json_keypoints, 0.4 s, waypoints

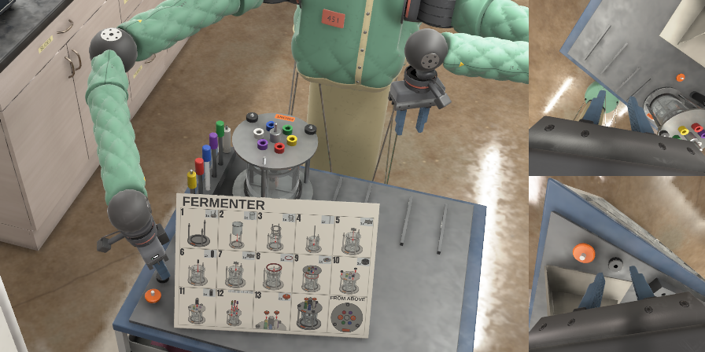R 952 -275 61, -17 17 -97, -73 -68 0, 45. L 588 213 290, 0 0 -100, 46 -89 0, 40. Base. Camera 1897 184 1304, -71 -17 -68, -25 97 2
{"right": {"points": [972.1, -295.3, 177.4, 975.7, -252.5, 60.7, 928.6, -296.7, 61.0]}, "left": {"points": [588.3, 212.8, 409.6, 602.0, 186.1, 289.6, 574.6, 239.2, 289.6]}, "base": [0.0, 0.0, 0.000]}

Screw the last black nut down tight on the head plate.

{"right": {"points": [972.6, -295.2, 141.5, 976.2, -252.5, 24.9, 929.0, -296.7, 25.1]}, "left": {"points": [588.5, 212.4, 409.2, 602.2, 185.7, 289.2, 574.8, 238.8, 289.1]}}
